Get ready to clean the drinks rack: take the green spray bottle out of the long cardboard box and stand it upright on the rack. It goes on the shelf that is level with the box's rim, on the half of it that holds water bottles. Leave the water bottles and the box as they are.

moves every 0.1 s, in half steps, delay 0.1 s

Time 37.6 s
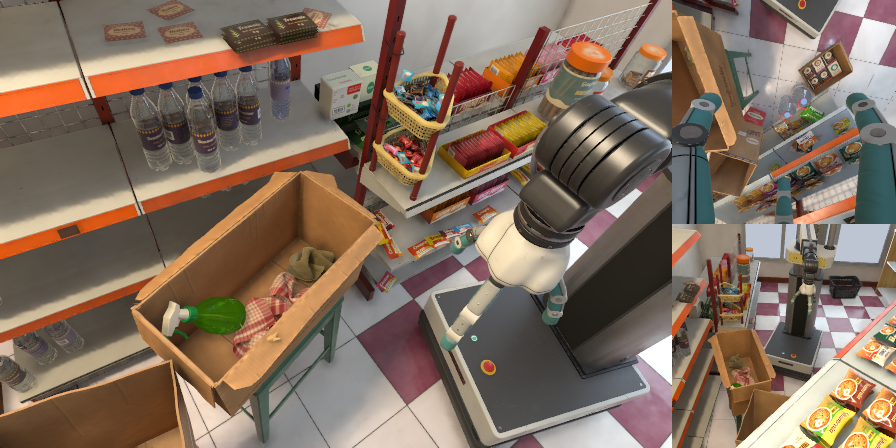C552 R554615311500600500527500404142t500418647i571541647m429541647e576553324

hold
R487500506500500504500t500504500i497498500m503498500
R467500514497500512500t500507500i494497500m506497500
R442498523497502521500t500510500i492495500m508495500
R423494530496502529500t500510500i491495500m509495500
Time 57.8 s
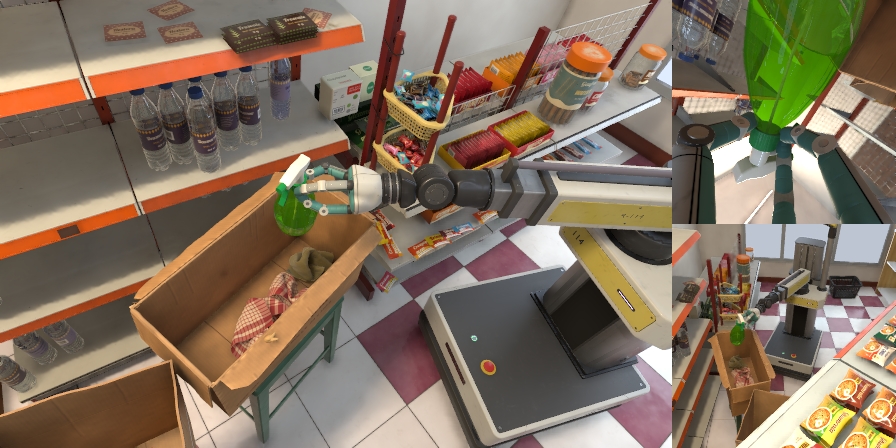C552 R494646383401510497502498400018t500460646i503501645m494504646e580640384

R541488600498522505500
R535490603497522504500
R529492603497522504500
R526494605495522504500
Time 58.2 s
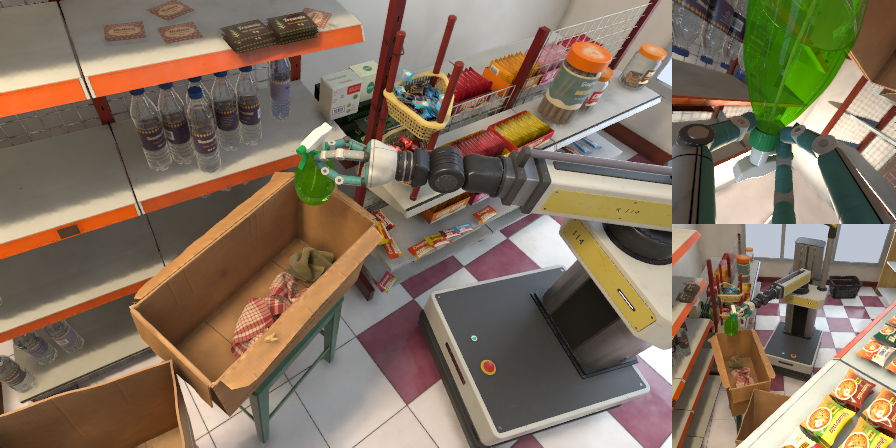C552 R503644407401507514486496401017t500460646i503501645m494503646e589639396

R523496609495524504500
R518498609495524503500
R514500609493526503500
R509502608493526503500
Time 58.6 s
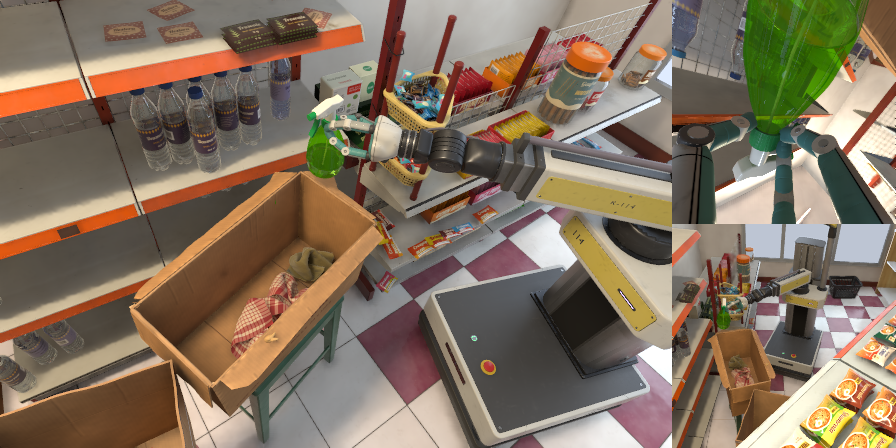C552 R507643430404506528471491405017t500460646i503501645m494503646e590640406

R503504609492528502500
R498506607492528502500
R492508599492528502500
R488510587493528499500
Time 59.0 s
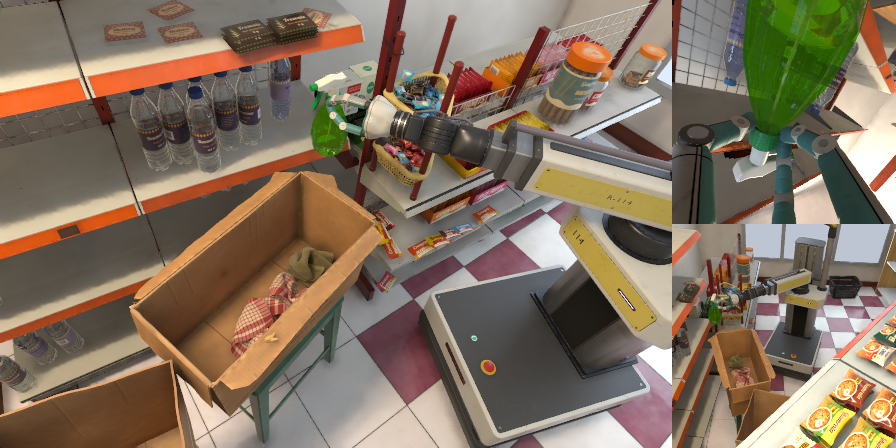C552 R507644450410508543456485411017t500460646i503501645m494503646e587640414

R487508570495524498500
R489506552495518498500
R493502528497512499500
hold
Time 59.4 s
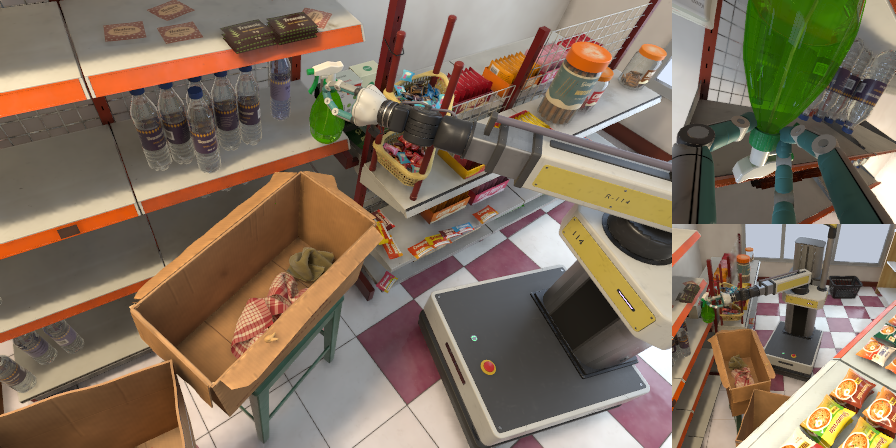C552 R504646464418510557442482420017t500460646i503501645m494503646e578640421

hold
hold
hold
hold
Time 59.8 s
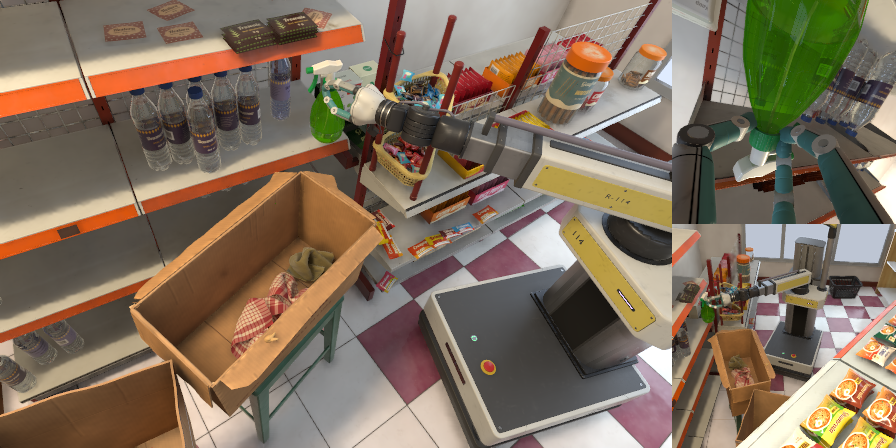C552 R504646464419510557442482421017t500460646i503501645m494503646e578640420

R502502499497508499500
R498506501496516497500
R479508521496526497500
R457508545496532497500
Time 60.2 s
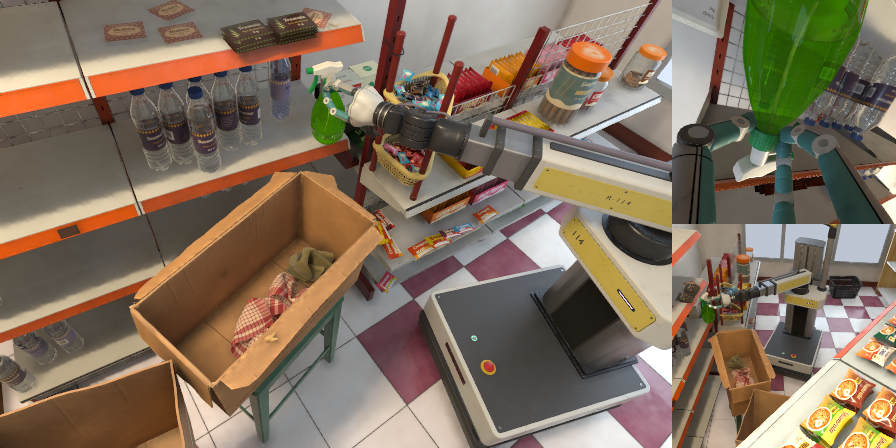C552 R503648466425512566433481428017t500460646i503501645m494503646e573640418

R442508565496534497500
R443508571496534497500
R457506567496530497500
R470504554496524497500
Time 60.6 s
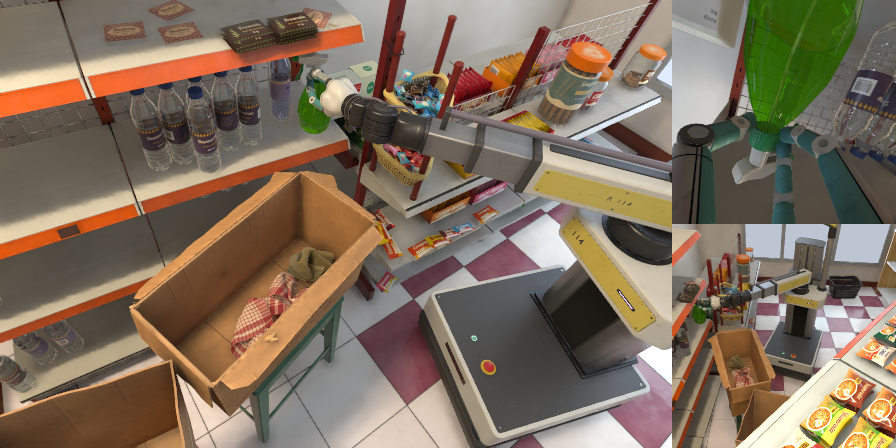C552 R493649479441515580419481444017t500460646i503501645m494503646e556640422

R485502543499518498500
R490502531499514498500
R497502517
hold
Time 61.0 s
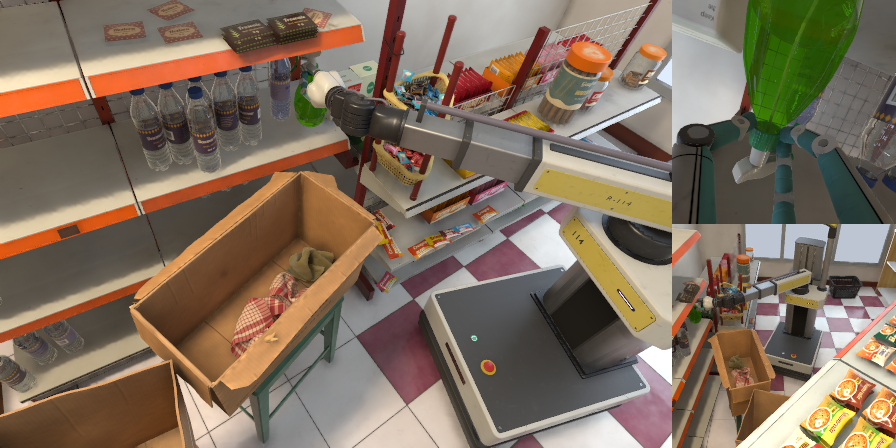C552 R490650487452517586413481455017t500460646i503501645m494503646e545640427

hold
hold
hold
hold
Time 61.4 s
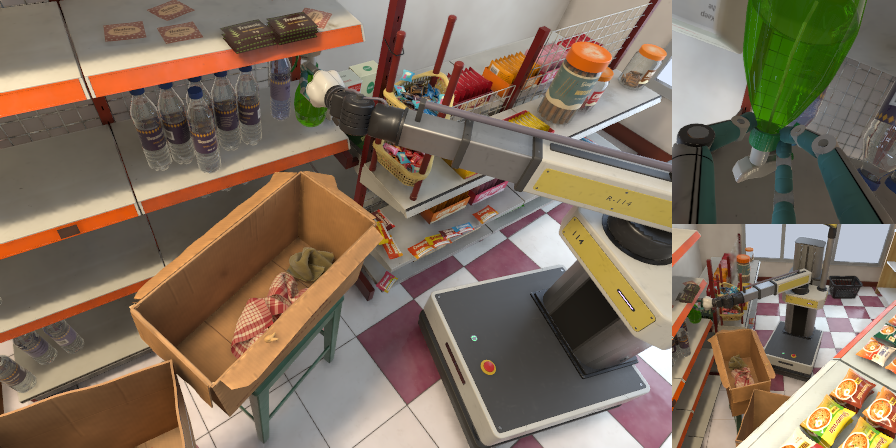C552 R490650487452517586413481455017t500460646i503501645m494503646e544640427

R500504500
R500518500e497518499
R500534500e497534499
R500542500e499544498
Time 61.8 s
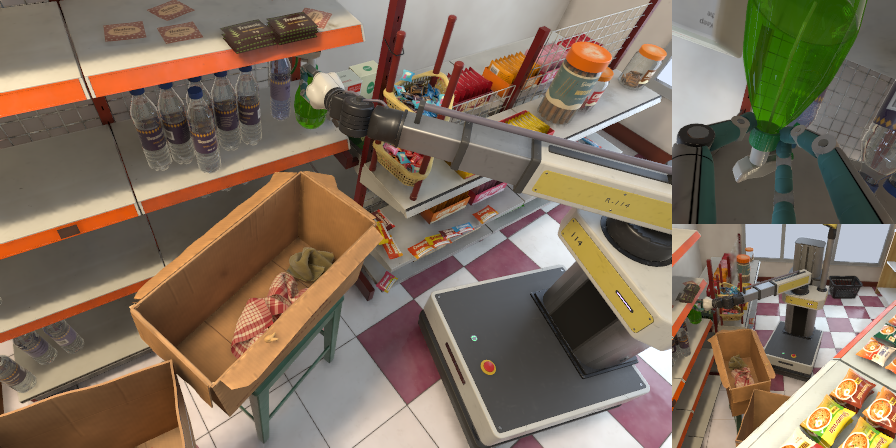C552 R490653487452517586413481455017t500460646i503501645m494503646e544641427

R500540500e499540498
R500526500e499528498
hold
Ri467481466
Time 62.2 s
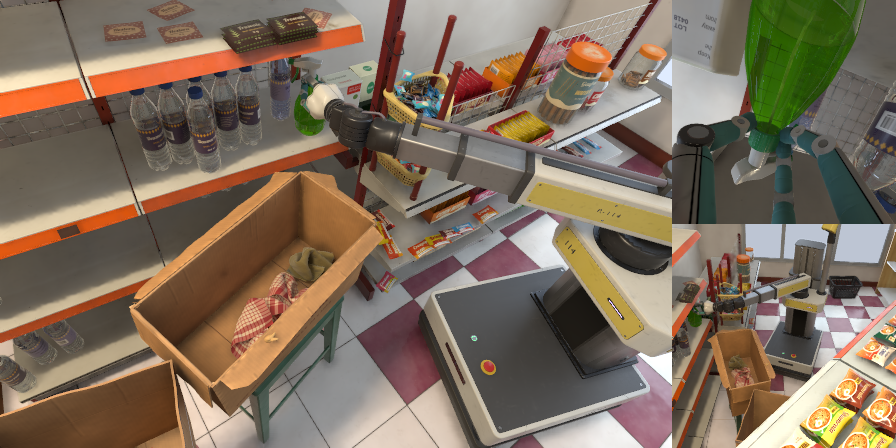C552 R490659487452516586413483455017t500460646i502501645m493503646e544649427

hold
hold
R497506504t500519495i479488484m522488484
R498506501t500502500i498499499m503499499
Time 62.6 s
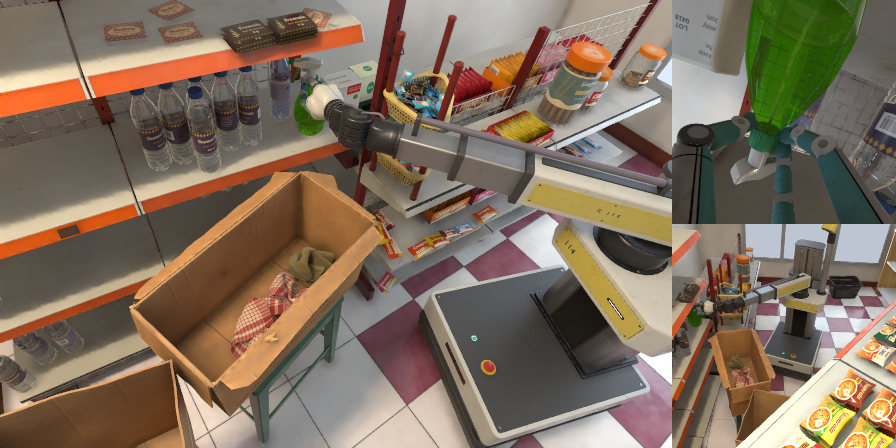C552 R490659487452516586413483455017t500460646i502501645m493503646e544649427

Rt500499500i501500500m501500500
R498506501m501499499
R500506500t500499500i501499499m501499499
R501506497m500499499
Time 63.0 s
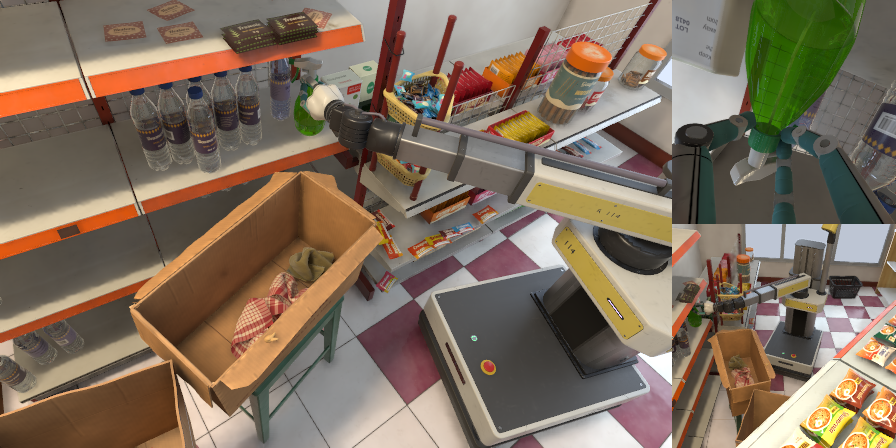C552 R491659487452516586413483455022t500458646i503503646m490506648e544649427

R503504492t500496500i504501500m498500499
R507502486t500491500i511505500m492504498
R513502476t500486500i517509501m484509498
R519500466t500486500i521512501m480512499
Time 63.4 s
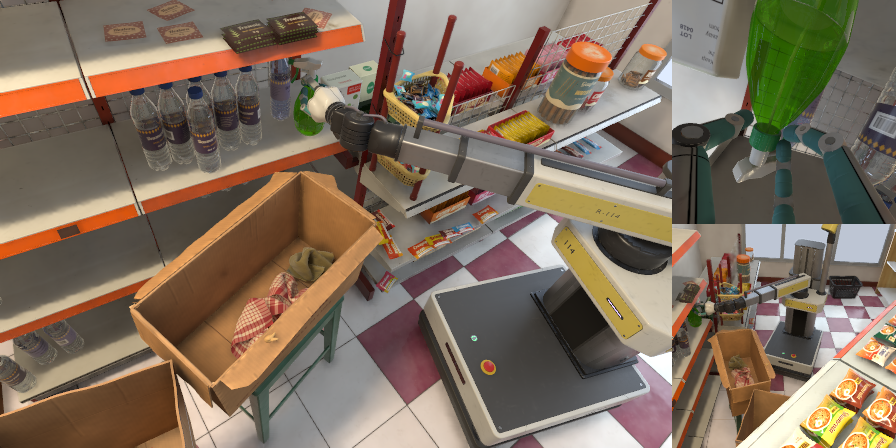C552 R492660484452517586413482455040t500449646i512507645m483509646e546649424

R526500452t500489500i522512501m480512500
R532500443i519511501m485509501
R537500434t500498500i514508500
R538500431t500501500
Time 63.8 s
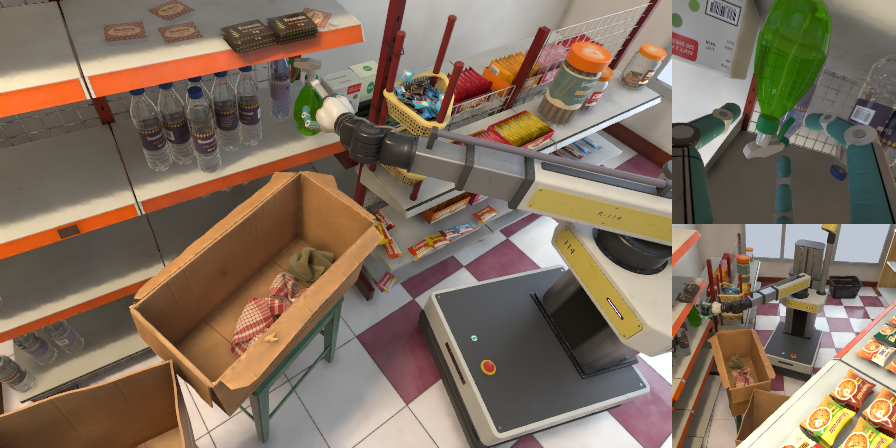C552 R498660474452517586413481455078t500439646i533519647m464521646e551649417

R536500432t500502501
R535500439t500503501
R528500451t500503500
R519500465t500503500
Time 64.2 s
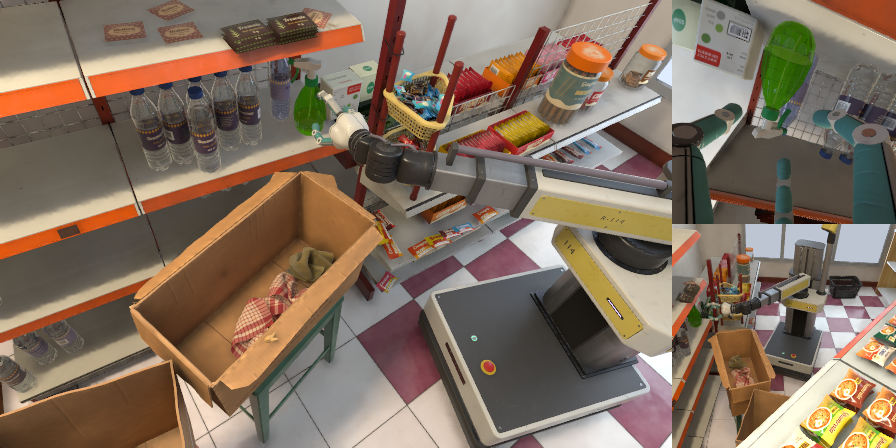C552 R505660460452517586413481455082t500441647i539522646m462522647e559649405

R509500482t500503500
hold
Rt500503500
Rt500503500
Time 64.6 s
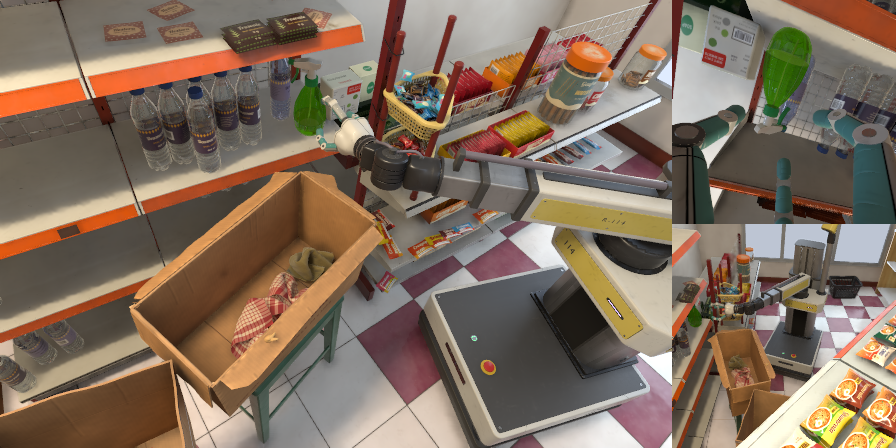C552 R507660457452517586413481455080t500444647i539522646m462522647e562649401

Rt500503500
Rt500503500
Rt500503500
Rt500503500
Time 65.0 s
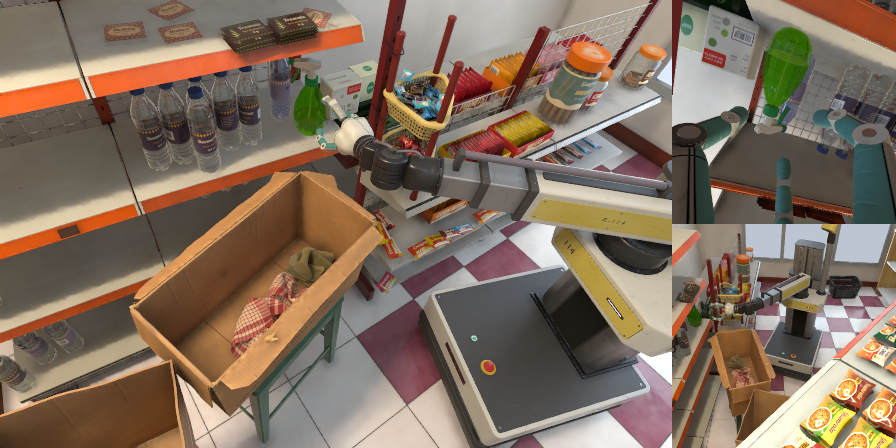C552 R507660457452517586413481455078t500448647i539522646m462522647e562649401

Rt500503500
Rt500503500
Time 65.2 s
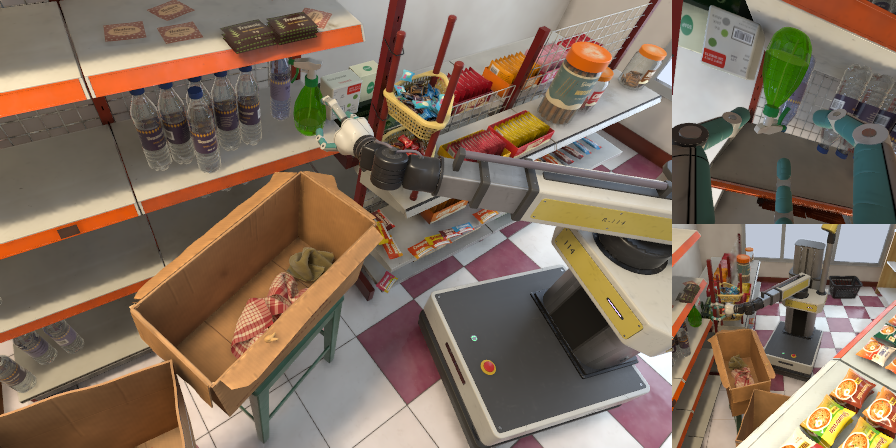C552 R507660457452517586413481455077t500450647i539522646m462522647e562649401

Rt500503500
Rt500503500
Rt500503500
done
